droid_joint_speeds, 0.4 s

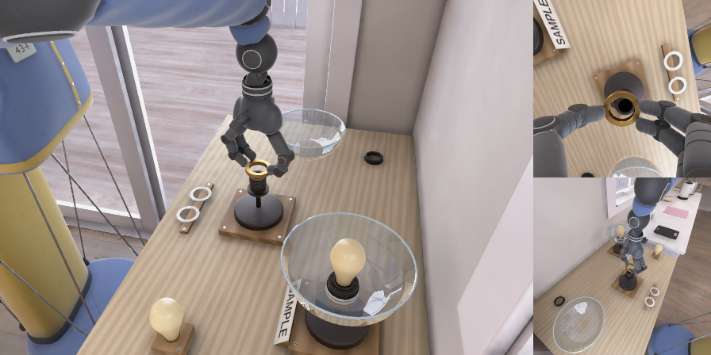R joints 113 34 -115 118 -71 12 24, 669 -138 169, -1 0 -100, -85 53 1, 46, tips 0 -37 161, 15 33 160, -15 31 161. Torso joints 725. Base. Camera 743 -850 713, -6 78 -63, 100 7 -1

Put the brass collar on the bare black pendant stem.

[-0.02, -0.01, 0.00, 0.03, 0.02, -0.07, 0.04, 0.79, 0.000, 0.000, 0.000, 0.000, 0.000, 0.000, 0.000, 0.000, 0.000, 0.000, 0.000, 0.000, 0.000]
